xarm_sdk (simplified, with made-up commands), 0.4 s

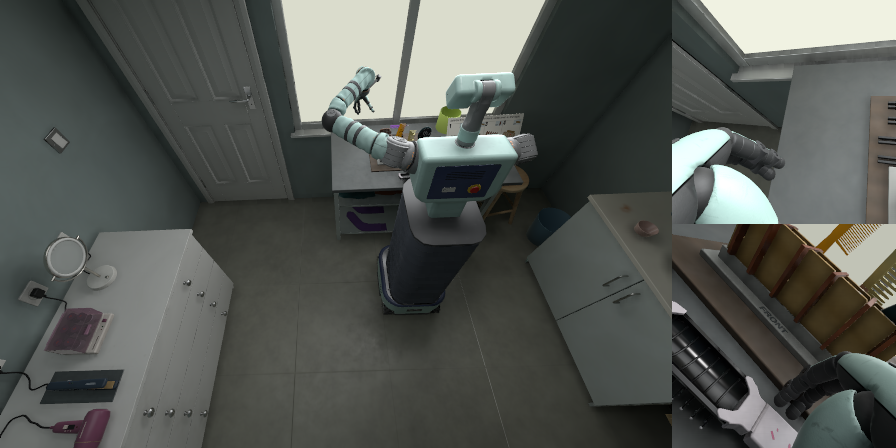R 384 -8 785, -4 16 -99, 97 22 0, 47, tips 13 9 104, 18 69 106, 3 69 105. L 504 309 1133, -19 -41 -89, -60 -68 43, 81, tips 13 9 104, 17 -88 105, 3 -88 105. Base. Camera -789 454 1996, 57 2 -82, -2 -100 -4
right.set_servo_cartesian([384.2, -7.9, 785.2, 180.0, -9.4, 102.9])
right.set_gripper_position(498)
right.move_thumb(12.8, 9.4, 104.4)
right.move_index(18.1, 69.3, 105.5)
right.move_middle(3.4, 69.0, 105.1)
left.set_servo_cartesian([503.8, 309.2, 1132.8, 154.2, -6.8, -38.3])
left.set_gripper_position(850)
left.move_thumb(12.6, 9.0, 103.7)
left.move_index(17.5, -87.8, 104.7)
left.move_middle(3.0, -87.6, 105.5)
base.move(0.0, 0.0, 0.0)

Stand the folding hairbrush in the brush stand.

right.set_servo_cartesian([384.6, -7.0, 784.2, 179.9, -9.4, 103.0])
right.set_gripper_position(401)
right.move_thumb(12.7, 15.4, 104.4)
right.move_index(18.1, 64.3, 105.5)
right.move_middle(3.4, 64.0, 105.1)
left.set_servo_cartesian([504.0, 309.2, 1132.7, 154.2, -6.7, -38.3])
left.move_thumb(12.9, 8.9, 103.3)
left.move_index(18.3, -88.7, 104.3)
left.move_middle(3.1, -87.8, 105.5)
base.move(0.0, 0.2, 0.0)
